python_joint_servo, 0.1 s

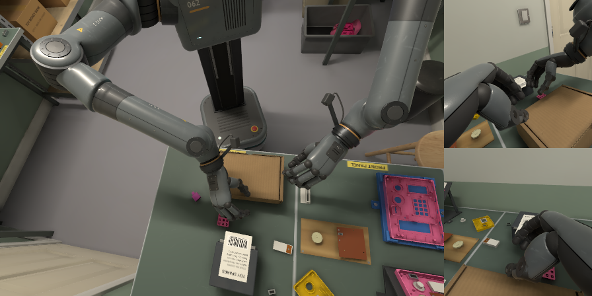R joints 94 59 -100 99 -141 39 -49, 670 -67 907, 35 53 -77, 90 -42 12, 36, tips 16 19 124, 26 72 125, 6 72 125, -15 73 121. L joints 114 59 -130 86 -142 -34 -79, 619 75 957, -4 -59 -81, -72 58 -39, 19, tips 17 -29 124, 25 -65 125, 6 -65 125, -14 -65 121. Torso joints 579. Base. Camera 743 -70 1523, -38 -4 -92, 22 97 -13
right.servo_j([1.642, 1.035, -1.741, 1.721, -2.467, 0.674, -0.852])
right.gripper.move(0.036)
right.move_thumb(0.016, 0.019, 0.124)
right.move_index(0.026, 0.072, 0.125)
right.move_middle(0.006, 0.072, 0.125)
right.move_ring(-0.015, 0.073, 0.121)
left.servo_j([1.987, 1.030, -2.276, 1.494, -2.482, -0.589, -1.379])
left.gripper.move(0.019)
left.move_thumb(0.017, -0.029, 0.124)
left.move_index(0.025, -0.065, 0.125)
left.move_middle(0.006, -0.065, 0.125)
left.move_ring(-0.014, -0.065, 0.121)
torso.move(0.579)
base.move(0.000, 0.000, 0.000)

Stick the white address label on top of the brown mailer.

right.servo_j([1.686, 0.945, -1.779, 1.666, -2.530, 0.841, -0.868])
right.gripper.move(0.032)
right.move_thumb(0.017, 0.021, 0.124)
right.move_index(0.026, 0.070, 0.125)
right.move_middle(0.006, 0.070, 0.125)
right.move_ring(-0.015, 0.071, 0.121)
left.servo_j([1.980, 1.023, -2.275, 1.477, -2.484, -0.600, -1.370])
left.move_thumb(0.017, -0.029, 0.123)
left.move_ring(-0.015, -0.065, 0.121)
